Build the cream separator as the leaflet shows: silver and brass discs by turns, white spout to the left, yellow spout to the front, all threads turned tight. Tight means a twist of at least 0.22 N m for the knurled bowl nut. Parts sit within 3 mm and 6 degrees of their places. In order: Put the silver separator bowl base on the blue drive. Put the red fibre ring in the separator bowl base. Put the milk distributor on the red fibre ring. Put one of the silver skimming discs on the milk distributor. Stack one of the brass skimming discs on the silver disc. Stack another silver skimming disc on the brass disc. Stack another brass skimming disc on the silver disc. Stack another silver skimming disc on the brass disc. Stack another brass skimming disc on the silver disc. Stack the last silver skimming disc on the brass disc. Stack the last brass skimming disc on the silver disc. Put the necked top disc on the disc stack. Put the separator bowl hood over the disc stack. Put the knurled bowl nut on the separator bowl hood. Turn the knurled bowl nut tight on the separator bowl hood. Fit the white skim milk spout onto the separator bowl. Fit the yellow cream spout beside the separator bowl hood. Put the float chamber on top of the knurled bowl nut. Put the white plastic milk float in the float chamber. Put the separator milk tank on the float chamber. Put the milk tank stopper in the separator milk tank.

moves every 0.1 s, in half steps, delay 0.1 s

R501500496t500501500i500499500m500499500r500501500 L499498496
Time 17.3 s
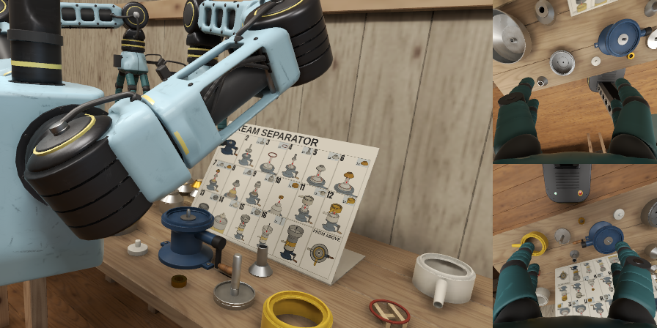C513 R481531434500600500443500582112t519434631i519566631m481566631r481434631e515490366 L427526501500600500557500418112t519566631i519434631m481434631r481566631e361484464

R507510497t500512500i500488500m500488500r500512500 L503510496
R517528496 L508526499500502500500
R535556497t500511500i500489500m500489500r500511500 L518554503500506500500
R553584496t500510499i500490499m500490499r500510499 L528580504500508500500
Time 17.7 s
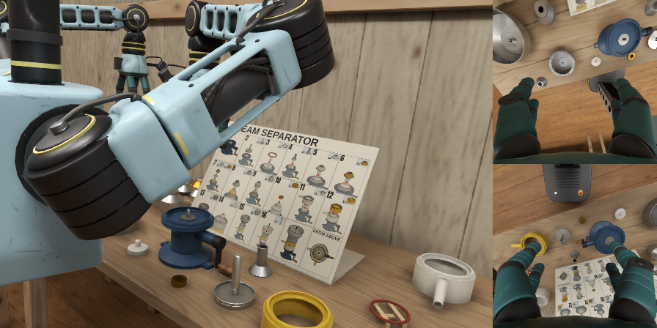C513 R482534434500600500443500582095t519445631i519556632m481556632r481444632e515490366 L428528501500600500557500418112t519566631i519434631m481434631r481566631e361485465

R567608496500498500500t500511500i500490500m500490500r500510500e543548480 L536606505502510500500
R578624493t500511500i500489500m500489500r500511500e546554478 L540624506502512500500
R582634494t500512500i500489500m500489500r500511500e544560478 L544636506500512498500
R582640492t500512500i500489500m500489500r500511500e541564480 L544640506500512498500
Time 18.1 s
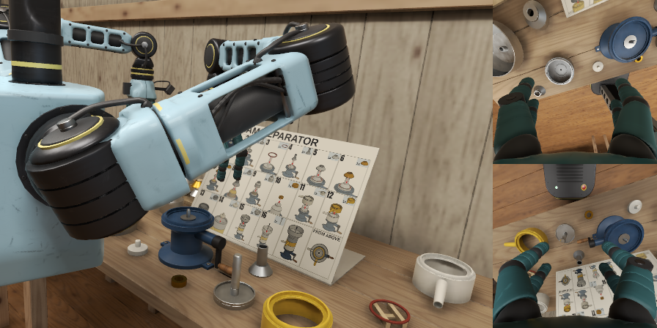C513 R493551434500600500442500581071t519457631i519545631m481545631r481455631e522498363 L434545502499600500552500415112t519566631i519434631m481434631r481566631e364488470

R578642493t500512500i500489500m500489500r500511500e535566485 L542636506500512498500
R570640494502498498500t500512500i500489500m500489500r500511500e530566488 L538624503502512498500
R555626494t500505500i500488500m500488500r500512500e523562493 L532602503503510496500
R539604494t500505500i500495500m500495500r500505500e514548500 L524576501503508496500
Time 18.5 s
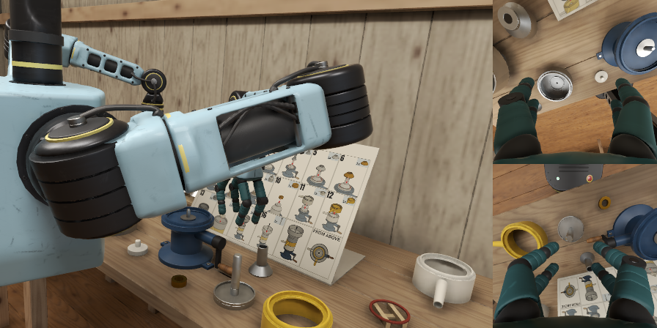C513 R505572433499600499442500581048t519470631i519534631m481534631r481466632e528508361 L440565504499600499547500412112t519566631i519434631m481434631r481566631e370493479

R523574495i500494500m500494500r500506500 L514550500
R510544497t500505499i500495499m500495499r500505499
Rt500509498i500487497m500487497r500513497
R501508496t500500499i500499500m500499500r500501500
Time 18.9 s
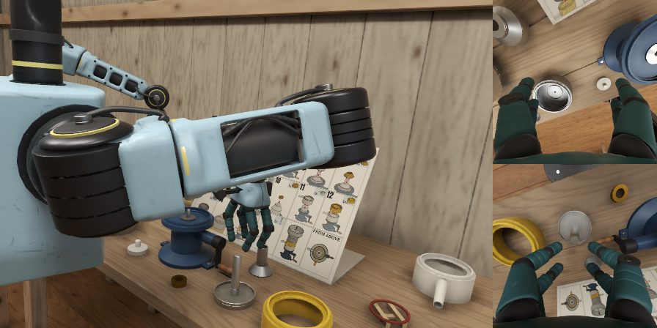C513 R510586433500600500441500581035t519475631i519526631m481526631r481474631e530515361 L443575504500600500544500410112t519566631i519434631m481434631r481566631e373496483

Rt500497500
Rt500495501
Rt500498501
Ri500501500m500501500r500499500
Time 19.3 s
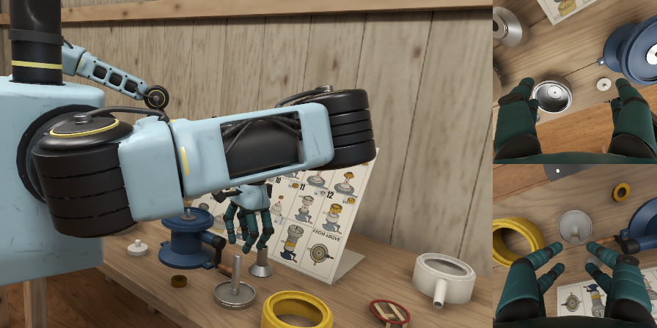C513 R510587433500600500441500581034t519475631i519525631m481525631r481475631e530515360 L443575504500600500544500410112t519566631i519434631m481434631r481566631e373496483

hold
hold
hold
hold
R499498496 L501498496
L499496494
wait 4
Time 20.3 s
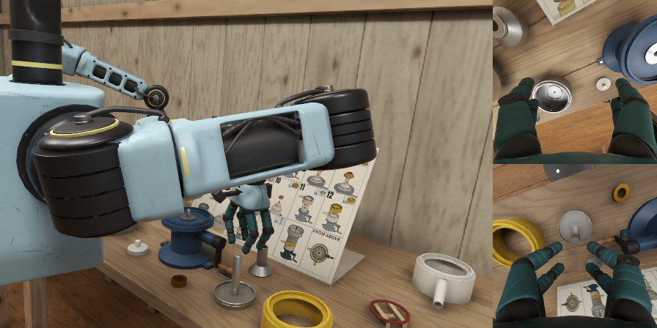C513 R510587433500600500441500581034t519475631i519525631m481525631r481475631e530515360 L443575504500600500544500410112t519566631i519434631m481434631r481566631e373496483

R500514498
R500528498500498500500
R500544498
R500548498
R498540498500500500500
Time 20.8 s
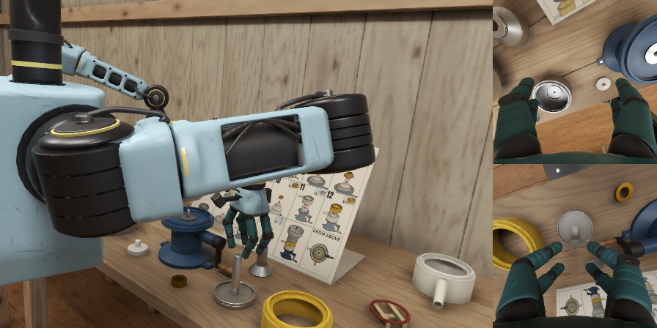C513 R510590433500600500441500581034t519475631i519525631m481525631r481475631e530517361 L443575504500600500544500410112t519566631i519434631m481434631r481566631e373496483

R498526498
hold
hold
hold
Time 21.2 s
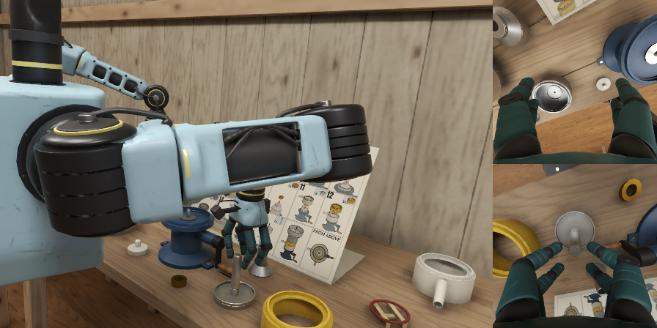C513 R510596433500600500441500580034t519475631i519525631m481525631r481475631e530520362 L443575504500600500544500410112t519566631i519434631m481434631r481566631e373496483

hold
R501500496500498500500t500506500i500494500m500494500r500506500
Rt500503500i500498500m500498500r500503500
Rt500506499i500491498m500491498r500509498
R498498498500498500500t500505500i500495500m500495500r500505500
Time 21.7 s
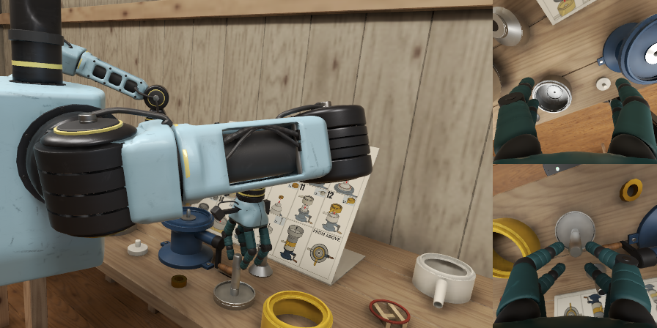C513 R510596433500600500440500580027t519478631i519522631m481522631r481478631e531520362 L443575504500600500544500410112t519566631i519434631m481434631r481566631e373496483

Ri500495500m500495500r500505500
Rt500504501i500496501m500497501r500503501
Rt500504500i500495500m500496500r500504500
R500496498t500503499i500495499m500496499r500504499
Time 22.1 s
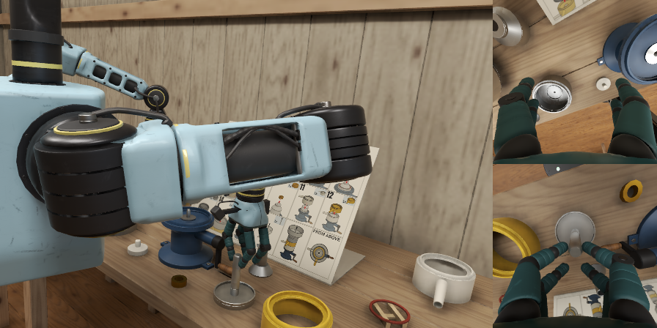C513 R510596433500600500439500580018t519483631i519518631m481517631r481483631e530520362 L443575504500600500544500410112t519566631i519434631m481434631r481566631e373496483

R501482496500502500500t500507497i500488495m500489496r500511496
R497466495t500511494i500482491m500484492r500516492
R480448485t500511495i500481491m500485493r500515493e499470490
R460440472500502500500t500513495i500480491m500489495r500511495e500462484
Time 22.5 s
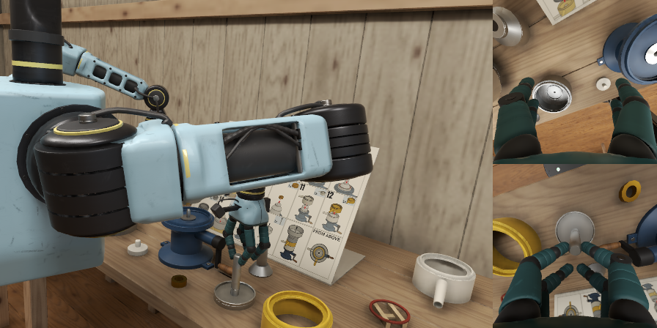C513 R510595433500600500440500580014t519485631i519516631m481510629r481490629e531519361 L443575504500600500544500410112t519566631i519434631m481434631r481566631e373496483

R438448457e501462480 L498498498
R425464447e500470484
R429480449
R443488459500500502500
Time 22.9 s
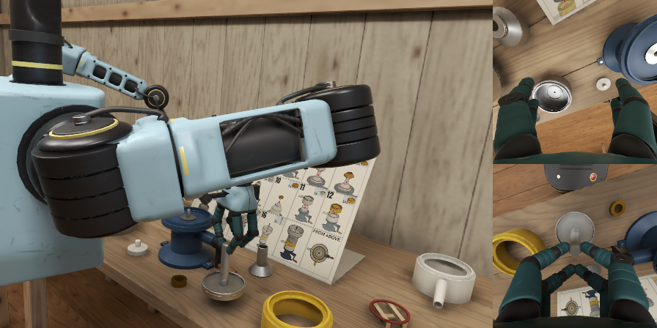C513 R503587428500600500441500580013t519486630i519515631m481506627r481494627e531513358 L443575504500600500544500410112t519566631i519434631m481434631r481566631e373496483

R465492475
hold
R493496493
R497498495
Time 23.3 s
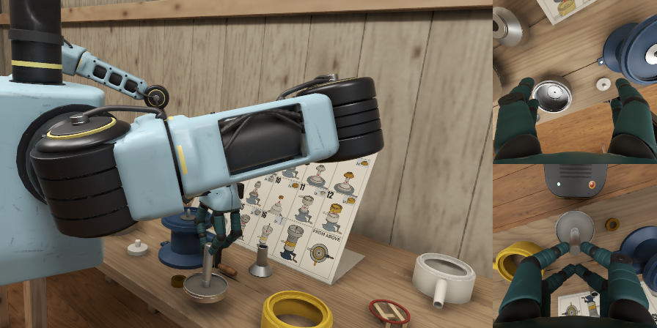C513 R495585422500600500441500580013t519486630i519515631m481506628r481494628e531512357 L443575504500600500544500410112t519566631i519434631m481434631r481566631e373496483

hold
hold
R498494498 L499494496
R500484498e498484502 L499484496e504484501
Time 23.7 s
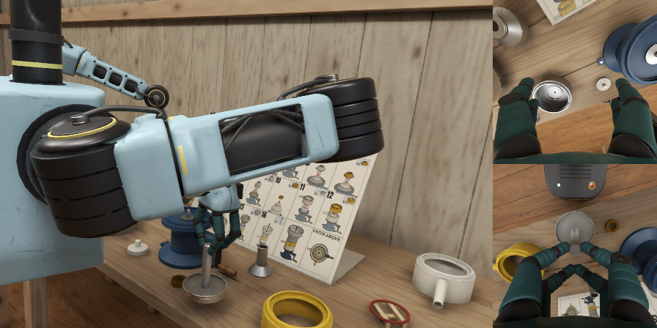C513 R494585422500600500441500580013t519486630i519515631m481506628r481494628e531512357 L443575504500600500544500410112t519566631i519434631m481434631r481566631e373496483

R500468498e500468502 L498470498e506468501
R500450498e500452502 L498452498e504452501
R499436496e500444500 L498438498e502444500
R499426496e500438498 L498428498e502440498
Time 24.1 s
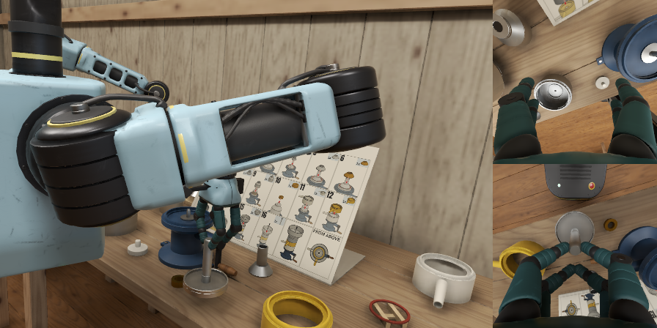C513 R494581422500600500441500580013t519486630i519515631m481506628r481494628e531508357 L443571504500600500544500410112t519566631i519434631m481434631r481566631e373492483

R499430496e500440500 L499432496e502440500
R498434498e500440500 L499434496e502440500
R498440498e500442502 L499440496e504442503
R498438498e500442502 L498440498e504442503
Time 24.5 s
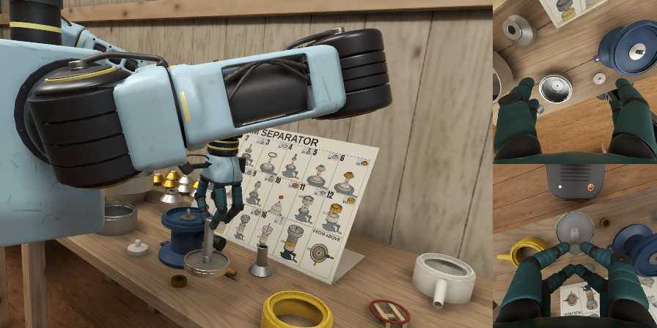C513 R494572422500600500441500580013t519486630i519515631m481506628r481494628e531498357 L443562504500600500544500410112t519566631i519434631m481434631r481566631e373482483

R500440498e500442502 L498442498e504442503
R501438496e500442500 L498440498e504442503
R501442496e500442502 L499442496e504442503
R499450496e499446504 L499452496e505444505
